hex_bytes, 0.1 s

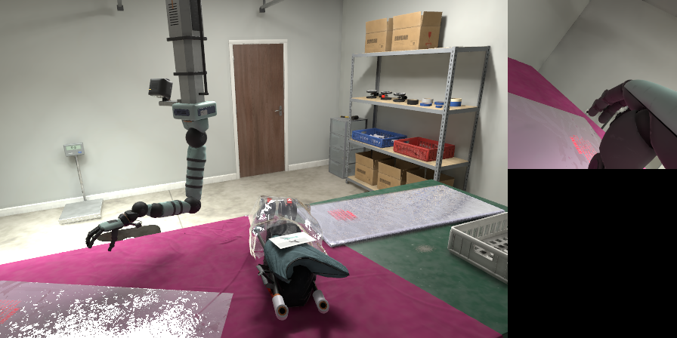R -717 754 1293, -41 82 -39, -59 -57 -57, 80, tips 15 0 124, 25 94 125, 5 95 125, -15 94 122, -37 89 109. Base. Camera 967, -1 31 95, 100 4 0

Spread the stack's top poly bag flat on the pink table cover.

done
